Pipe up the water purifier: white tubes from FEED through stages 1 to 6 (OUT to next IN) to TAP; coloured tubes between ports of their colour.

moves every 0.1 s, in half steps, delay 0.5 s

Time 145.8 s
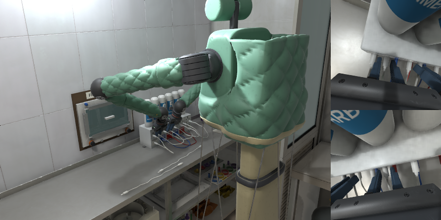C518 R498694723460590518570518569024e614572754 L478694703482590541571483569024e413580603

R542466460501522498500 L483464440499478502500e482488468
R550486446502532497500 L475488423496470502500
R549510436503538495500 L467510413496464502500
R547516428503540495500 L462518406496462502500
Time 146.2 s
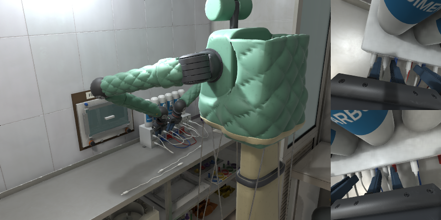C518 R498692723460590518570518569024e615569755 L478692703483590541571483569024e412577602

R538516425502538497500e469556485 L461516400496464502500
R532514419502536497500e458556483 L465514391496464502500
R524512416500534496500e451556481 L467512387497466501500
R520512411500534496500 L467512383497468501500
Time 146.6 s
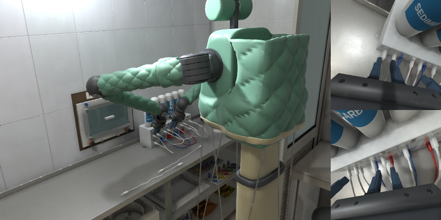C518 R507687714465590526582516556024e619574754 L474687690475590536558485580024e408577592

R515510415502532497500 L468510386496470502500
R515512415502530497500 L469510387494470501500e487504423
R513512419499530497500 L470512389496470500500e489502423
R513512419499532497500 L468512388496470500500e491500416
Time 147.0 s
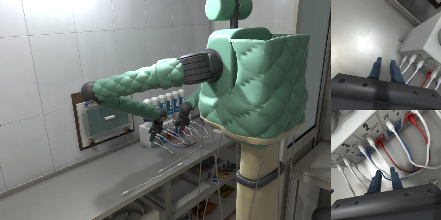C518 R515691699476590535594513532024e612586751 L467691669466590526535487593024e404582577

R509510421499532497500 L469512387497470501500e495500414
R509512421500532496500 L472510386497470501500
R507512422500532496500e441548458 L472510386494468501500
R505512423499532497500e429528463 L471510388496468500500
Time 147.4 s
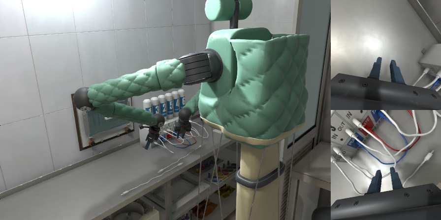C518 R518694681487591540599510509024e602600745 L460694645461591515514490598024e401583559

R502510426499532497500e423518464 L469512387496468500500
R503512427498532496500e421508465 L469512387496470500500
R501512430498534496500e418498465 L473510389496468500500
R495512436498536496500e437512461 L473512389496466500500
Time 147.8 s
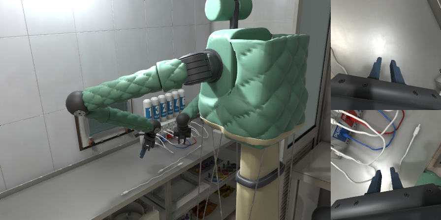C518 R519697665499591542599507486024e591612736 L453697622459591505493491599024e401583539

R491512443498538496500e453522461 L472512393496464500500
R486514454497538498500e456512468 L471512399497464498500
R483514466497538498500e468514473 L474512409497464498500
R481512474497534498500 L477510420497466498500
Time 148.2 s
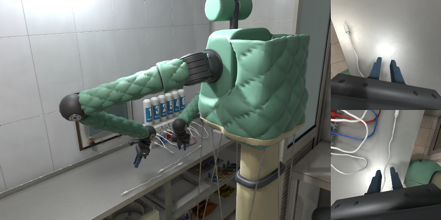C518 R519699649511591540593505463024e575615728 L446699598460591493470495595024e403580518

R484510481497528498500 L483508437497472498500
R489506488498520499500 L489504458497482498500
R494502494500510500500 L496502476498490499500
R501500498500504500500
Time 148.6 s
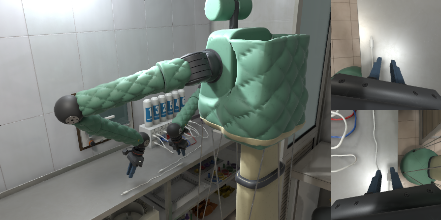C518 R516703638523591534580502440024e567618722 L440703576465591481447497585024e406576501

R503498499
hold
hold
hold
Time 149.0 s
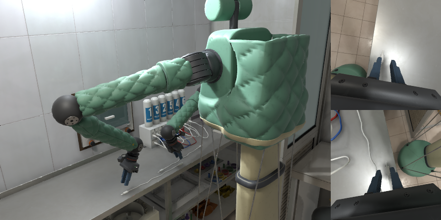C518 R513705634530591527567500426024e567623719 L436705565470592473433500574024e409573494

hold
R504496500 L504496500
R506496501 L506494501
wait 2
L502498501
hold
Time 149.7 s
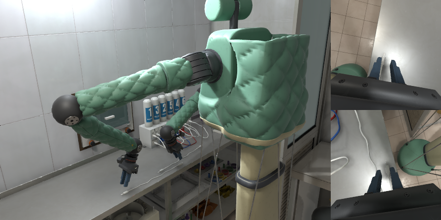C518 R513705634530591527567500426024e567623719 L436705564470592473432500574024e409573494

R503508499 L504508498
R503520499500498500500 L507520497499498502500
R506540499500496500500 L508538495
R504554500 L508552495500498500500
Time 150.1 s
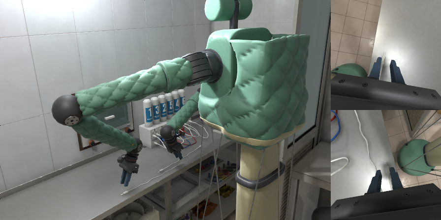C518 R513705634530591527567500426024e567623719 L436705564470592473432500574024e409573494

R504550500500498500500 L508550495e492524535
R503534499 L504534498e495518527
R503516499 L504514500e497510517
L503504499
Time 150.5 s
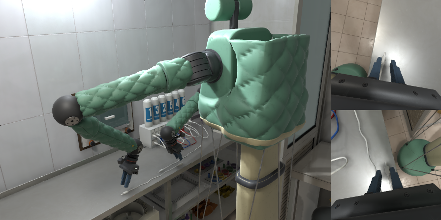C518 R513708634530591527568500426024e567624718 L437708564470591472432500573024e408576497

L503500499
hold
R503500499500500500476 L503500499500500500476
hold
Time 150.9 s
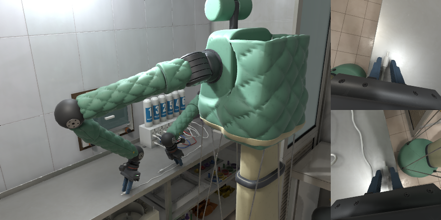C518 R514717634530591528569499427024e567627716 L437717564471591472431500573024e407580501

hold
hold
R503498499 L503498499
R503488499 L503488499
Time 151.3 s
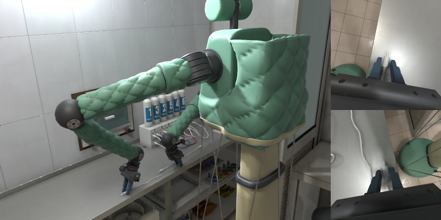C518 R514717634530591528569500427024e567627715 L437717564470591472431500573024e407580501

R501472498499498502500 L503474502
R499446506501492503500 L509446515502506501500
R498426515502486501500 L518426532502514501500
R496414528503476502500 L525412554502524504500
R496414540502468504500 L530414568502532504500e487482525
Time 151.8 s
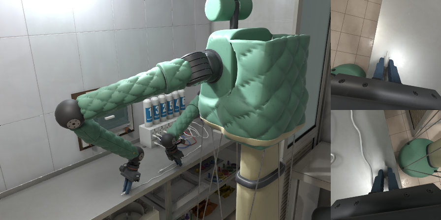C518 R514717634530591528569500427012e567627716 L437717564470591472431500573012e407580501

R497420550502464504500 L531420583503536502500
R495428558502464504500 L534428592503536502500
R498444564502464504500 L537446599503534502500
R500460568502466504500 L538462602505534503500e478510588
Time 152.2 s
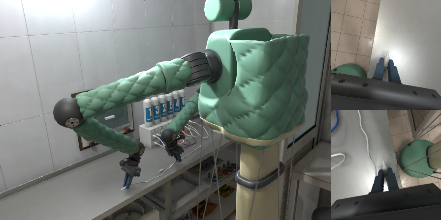C518 R513706636527591531574501432012e565618721 L439706568468592475436499577012e407576499

R503478575502468504500 L538476609506534501500e481514602
R506488581502468504500 L540486614506532501500e484516613
R506494584502470504500 L542496614504530500500
R506496581500470504500 L542498614504530500500
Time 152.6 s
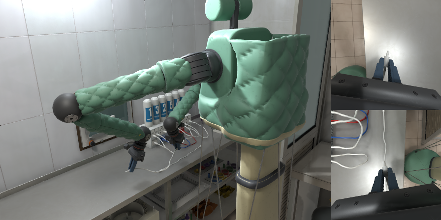C518 R511690647515591538588505453012e566602731 L446690586462591486458496590012e404575509

R506498581500470504500 L541498613504530500500
R506498581500468504500 L541496613504530500500e501510612
R504498580501468506500 L542496614504530500500e505504614
R505496579500470504500 L542496611504530500500
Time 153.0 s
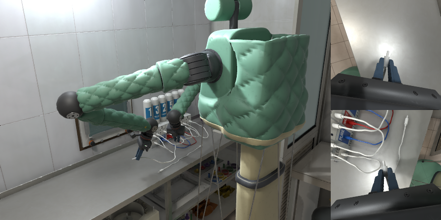C518 R512686663503591541597508476012e574588740 L453687608459591498480492598012e400579531

R505496579500470504500 L543496612506532499500
R505496579500468504500 L543498612506532499500
R504498576500468504500 L543498612506532499500
R503496575500468504500e572474517 L544496610506532499500e521494595
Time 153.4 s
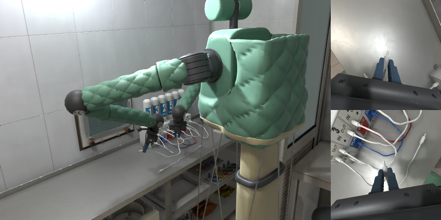C518 R512687680492591540599510498012e586578748 L461687632459591510501490599012e401581554

R503496575500468504500e585490515 L544496610506532499500
R503496575499466506500e594500512 L545494613504534498500
R501494567497464505500e595510507 L547494607504536498500
R498492560497462505500e591516502 L546490604506538499500
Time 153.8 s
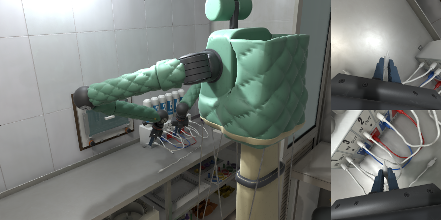C518 R513686697480591537597513520012e599568753 L469687656463591521523487596012e404583573

R495492553497460505500e571510500 L545490599507538497500
R491494544499462506500e555506499 L543492590505538496500
R485514528500470504500e518516497 L531516571504530498500
R480538513499480502500 L520540555504518498500
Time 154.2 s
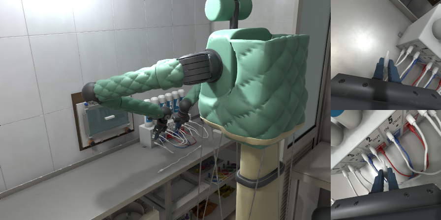C518 R513686712469590530589517542012e619567755 L478687679471590531545484588012e409580592

R479546503 L510548532501508498500
R485536498 L505536515
R493518496 L503516502
L502504497
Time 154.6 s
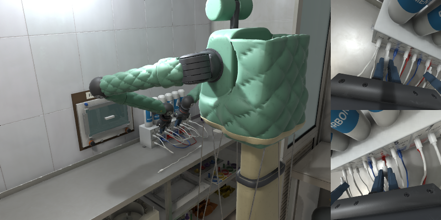C518 R512686723459589519574520564012e632569755 L488686699482590541566481572012e414578605

hold
hold
L499498497
hold
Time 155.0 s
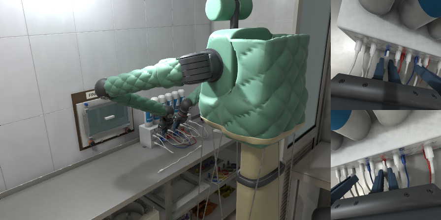C518 R508694725458589516570521568012e628574754 L490695706485590542570480568012e417583608

R498498496 L497498498
R496498495 L494500494
hold
hold
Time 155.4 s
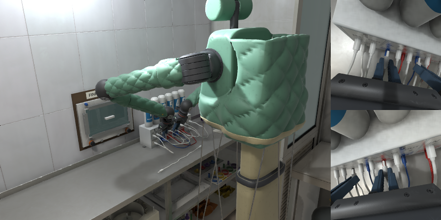C518 R508694725458589516570521568012e628574754 L490695706485589542570480568012e418583609

R500496496
hold
hold
hold
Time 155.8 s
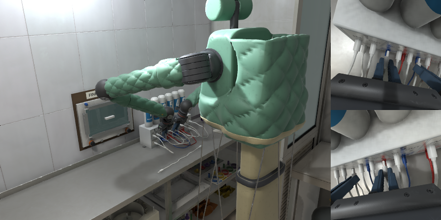C518 R507695724458589516570521568012e627574754 L489695706485589542570480568012e417583608

hold
R493498503 L493494503
R486498510 L489492510
R483496515 L483492515
R481496519502500501500 L482494517503500499500
R477494521503500502500 L477494518503500502500
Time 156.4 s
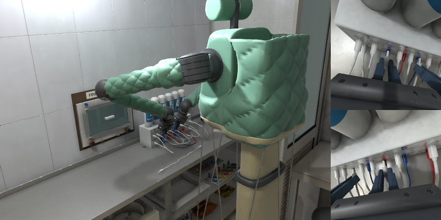C518 R507695724458589516570521568012e627574754 L489695706485589542570480568012e417583608

R476492523507500504500 L472494522506500506500
R472490530507502507500 L470494526507498507500
R473490532 L465492530
R474490531507504507500e488502500 L467494527508498505500
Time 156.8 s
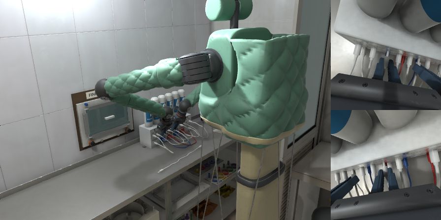C518 R505695727458590515570521568012e625573755 L487694708485590542570480568012e417582608

R475490529
R483490520507502507500 L483500513504498505500
R492490509505500503500 L492502505501498503500
R499492502503500502500 L501502498502498501500
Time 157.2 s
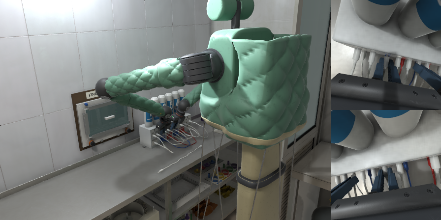C518 R504695728458589516570521569012e623573754 L485694710485589543571479568013e417582608

R503494495502500501500 L506504494500498500500
L505504492
R501494494
hold
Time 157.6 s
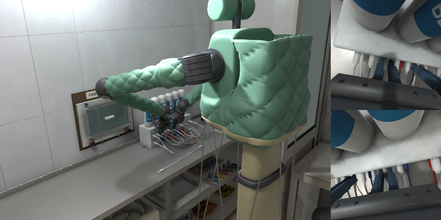C518 R503695729458589516570521568012e623573755 L484693711485589543571479568012e417581608

hold
L504502493498500499510
L505502492498500499508
hold
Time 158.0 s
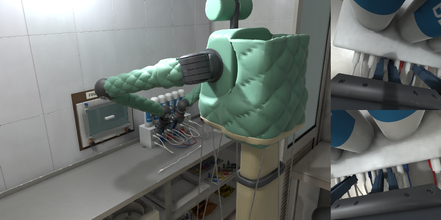C518 R503695729458589516570521569012e624573755 L484694711484589543570479568012e417582608

L502496497
L502496497
L503500495
L505502492
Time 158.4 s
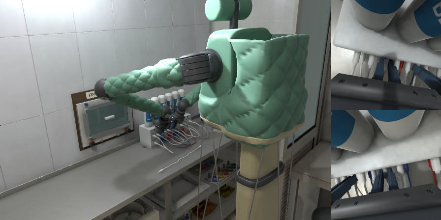C518 R503695729458589516570521569012e624573755 L485694710484589543570479568022e417582608

L505502492498502499500
L504500493
hold
hold
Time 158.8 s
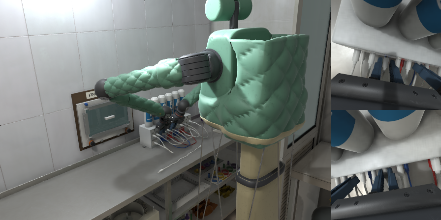C518 R503695729457589516570521569012e624573755 L485694710484589543570479568020e417582608

hold
hold
L502498497
L503496495
hold
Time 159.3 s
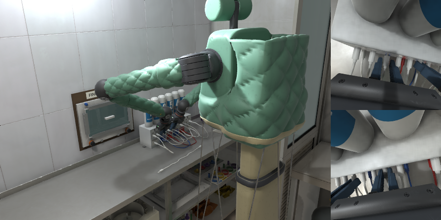C518 R503695729457589517570521569012e624573755 L486695709485589542571480568020e417583608

hold
hold
L501496498501500498480
hold
L500498496
L500498496
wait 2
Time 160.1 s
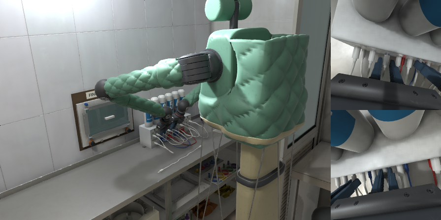C518 R503695729457589517570521569012e624573755 L486695709486589542570479568020e417583608

L497496501502500501500
L492496505
L486496510502500504500
L479494518506498506500
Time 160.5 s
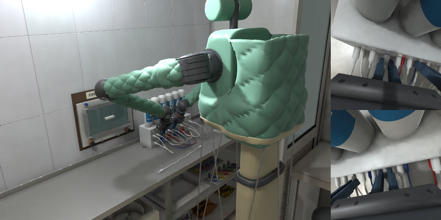C518 R503695729457589517570521569012e624573755 L486695709486589542570479568012e417583608

L474494524507498507500e505498510
L469492528
L466492528507498507500
hold
L482496514
L490498508505498503500
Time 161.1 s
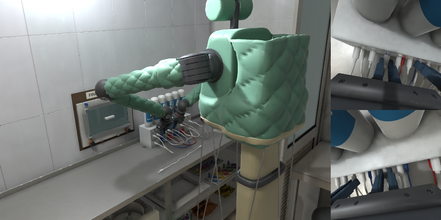C518 R503695729457589517570521569012e624573754 L486695709485589542570479568012e417583608

L498498499502500501500
L507500493500500500500
L510500487499500497500
hold
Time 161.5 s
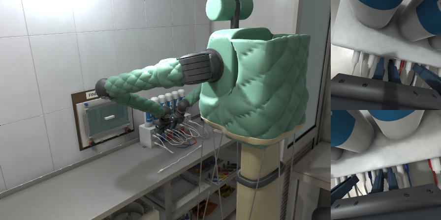C518 R503695729457589517570521569012e624573754 L485694710484589543570480568012e417582609

hold
R503494495500500500512 L510500487497502498512
hold
hold
